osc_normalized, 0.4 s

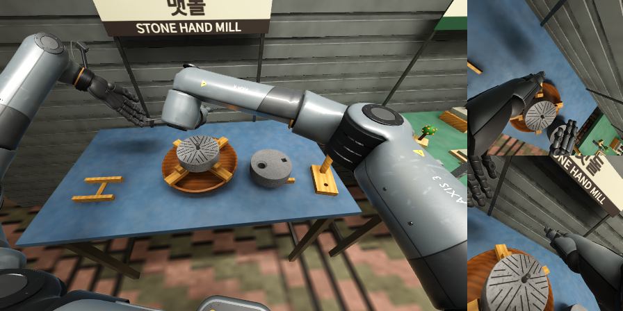R 580 205 1010, 21 4 -98, 98 7 21, 29, tips 59 103 74, 33 143 96, 6 153 101, -22 144 97. L 617 384 1105, 25 -95 -20, -23 -25 94, 28, tips 58 -103 74, 33 -143 96, 6 -153 102, -22 -144 97. Base. Camera 130 13 1377, 70 10 -71, 14 -99 0

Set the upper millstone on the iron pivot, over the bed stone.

[0.006, -0.287, -0.007, 0.308, 0.201, -0.263, 0.41, -0.002, 0.003, 0.003, 0.000, -0.011, 0.014, 0.000, 0.000, 0.000, 0.000, 0.000, 0.000, -0.003, -0.332, 0.029, 0.002, 0.000, -0.044, 0.40, 0.000, 0.000, 0.000, 0.000, 0.000, 0.000, 0.000, 0.000, 0.000, 0.000, 0.000, 0.000, 0.000, 0.000, 0.000]
